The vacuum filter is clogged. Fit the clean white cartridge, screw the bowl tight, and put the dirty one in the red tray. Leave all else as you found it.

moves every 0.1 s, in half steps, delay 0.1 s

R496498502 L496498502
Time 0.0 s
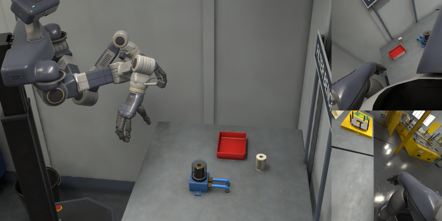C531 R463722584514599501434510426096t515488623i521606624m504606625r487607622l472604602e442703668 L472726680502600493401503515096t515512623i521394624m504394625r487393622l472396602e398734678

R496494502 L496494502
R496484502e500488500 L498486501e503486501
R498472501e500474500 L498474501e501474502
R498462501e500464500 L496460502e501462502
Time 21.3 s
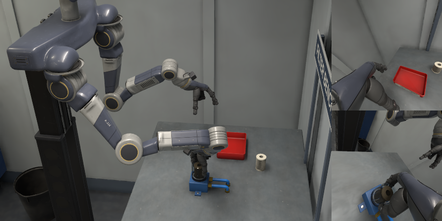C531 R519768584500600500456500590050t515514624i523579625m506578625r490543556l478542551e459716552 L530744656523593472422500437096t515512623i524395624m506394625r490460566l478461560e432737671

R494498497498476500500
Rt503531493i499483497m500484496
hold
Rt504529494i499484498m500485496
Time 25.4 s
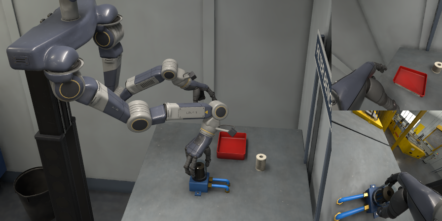C531 R518768583500600500418500442067t515506624i524587625m506588626r490540566l479539559e463710590 L530744656523593472422500437096t515512623i524395624m506394625r490460566l478461560e432736671

R496498498500534500500
hold
hold
hold
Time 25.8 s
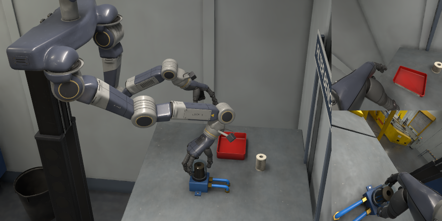C531 R518768583500600500408500461067t515506624i524587625m506588626r490540566l479539559e469705589 L530744656523593472422500437096t515512623i524395624m506394625r490460566l478461560e432736671

Rt500505500i500496500m500496500
Rt500512500i500488500m500488500
Rt500507500i500493500m500492500
Rt501511500i500495500m500495499r500500499l500500499
Rt502524496i499490499m500490497r500500497l500500498
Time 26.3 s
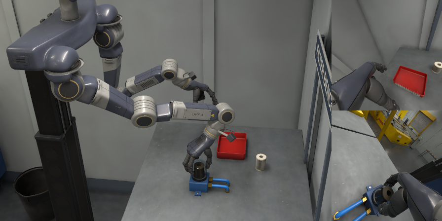C531 R518768583500600500408499461053t515512624i524581626m506581626r490540566l479539559e469705588 L530744656522593472422500437096t515512623i524395624m506394625r490460566l478461560e432736671

Rt503539489i498482497m500483494l500500497
R498498498500496500500t503541487i498480496m500481494r500500497
R496498498500476500500t504542486i498477495m500477493r500500497l501501497
R496498498500450500500i498476495r500500497
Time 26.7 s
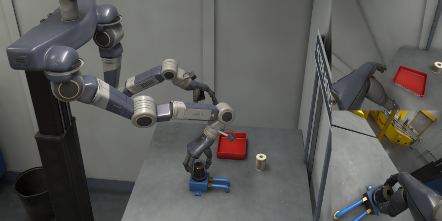C531 R518768583500600500408500460050t515516624i523580625m506580625r490540563l479539557e469705589 L530744656522593472422500437096t515512623i524395624m506394625r490460566l478461560e432736671

R496498498500422500500t503539488i498478496m500478494r500500497l501501498
R498498496500400500500t502535490i498481497m500481495r500500497l500500498
R498498496500392500500t502530492i499484497m500484496l500500498
R498498498500390500500t501525494i499487498m500487497r500501498l500500498
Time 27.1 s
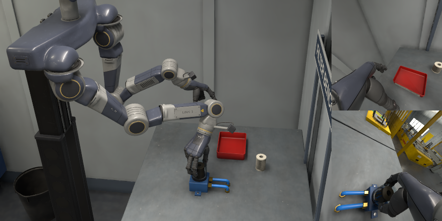C531 R518768583500600500443500418049t515515625i524579625m506580625r490540560l479540554e458716590 L530744656523593472422500437096t515512623i524395624m506394625r490460566l478461560e432736671

R498498498500390500500t501521496i499489499m500489498r500501498l500501498
R498498498500390500500t501519497i499491499m500490498
R498498498500390500500t502520497r499501499
R498500498500390500500t502523496i499489499m500489498l500501499
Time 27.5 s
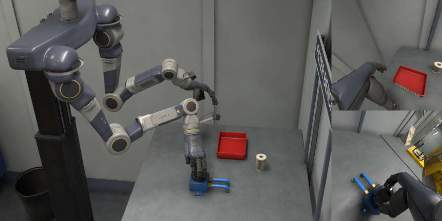C531 R518768583500600500524500403051t515514624i524579625m506580625r491541557l479541552e440730580 L530744656522593472422500437096t515512623i524395624m506394625r490460566l478461560e432736671

R498500500500390500500t502530494i499486498m500486497r499502499
R498498500500392500500t502535491i498483497m500483496
R498498500500398500500t502537490i498482497m500482495
R500498500502402500500t502535490e467504473
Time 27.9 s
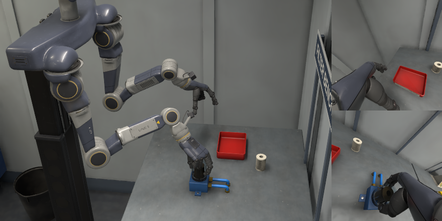C531 R518768583499600500588501452050t515515624i524579626m506580625r490542556l478542551e422735571 L530743656523593472422500437096t515512623i524395624m506394625r490460566l478461560e432736671

R500498500502404500500t502535491r500501500e491502469
R498498500502404500500t503533491i499484497m500484496e511498467
R498498500500400500500t502531492i499485497m500485496e532494459
R498500500500396500500t502528494i499486498m500486497
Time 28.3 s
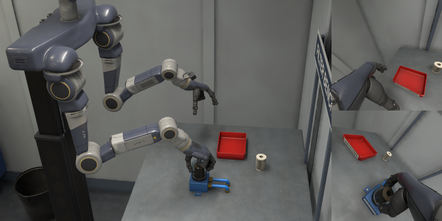C531 R518768583499600500597501524050t515515624i524579626m506580625r490543556l478542551e419736565 L530744656523593472422500437096t515512623i524395624m506394625r490460566l478461560e432737671

R498500500500392500500t502526494i498488498m500487497
R498498500502390500500t502525495m499488497
R498498500502388502500t501524495i499489498
R498500500500388502500t501525495i499488498
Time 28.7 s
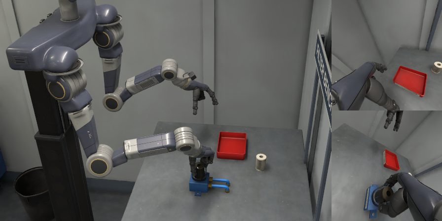C531 R518768583500600499550500587050t515514624i524579625m506580625r490543556l478542551e433732555 L530743656523593472422500437096t515512623i524395624m506394625r490460566l478461560e432737671

R498498500500390500500t501528494i499486498m500487497
R498498502500390502500t501531493i498484498m500485497
R498498502500398502500t501532492m500484496
R496498500500418502500i499483497
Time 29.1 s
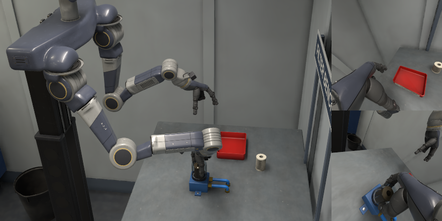C531 R518768583500600500469500595050t516515624i524580625m505580625r490543556l478542551e455719549 L530743656523593472422500437096t515512623i524395624m506394625r490460566l478461560e432737671

R496498502500446500500
R496498502500476500500
R496498500
Rt501530493i498485498
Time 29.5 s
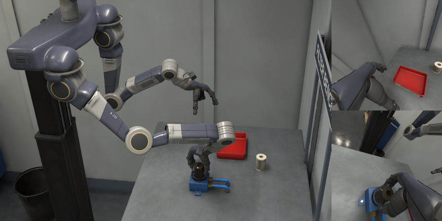C531 R518768583500600500432500574050t515515624i524579625m505580625r490543556l478542551e465710553 L530744656523593472422500437096t515512623i524395624m506394625r490460566l478461560e432737671

hold
Rt500517497i499492499m500492498
Rt500502500i500499500m500499500
Rt500499500i500501500m500501500
R498498500t500498500i500503500m500503500
Rt500497500i500504500m500504500
Rt500493500i500507500m500507500r500499502l500499501
Rt500493500r500498503l500498504
